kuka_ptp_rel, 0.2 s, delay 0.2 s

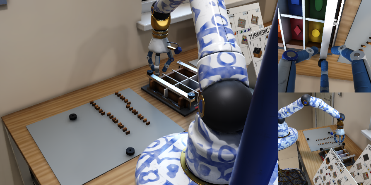R joints 45 51 13 74 -13 56 -90, 514 -341 112, 0 -1 -100, 48 87 -1, 34, tips 0 -25 146, 22 12 146, -21 12 146. Torso joints 507. Base. Camera -131 470 662, 57 -62 -54, -73 -68 1

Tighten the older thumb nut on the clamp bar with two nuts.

PTP_REL {A1 0.96, A2 2.94, A3 4.52, A4 -4.43, A5 -4.50, A6 2.79, A7 -19.76}
GRIP(34.1)
